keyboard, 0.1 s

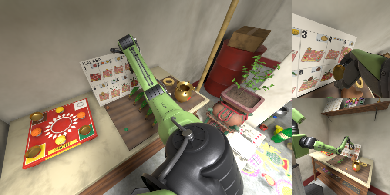R -85 398 669, 2 100 0, 17 0 99, 45, tips 15 14 124, 23 74 126, 6 74 125, -10 43 56. Base. Head -50 45. Camera 1351, 0 71 71, 100 0 0

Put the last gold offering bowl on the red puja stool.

> a26 r2 s13 q5 x15
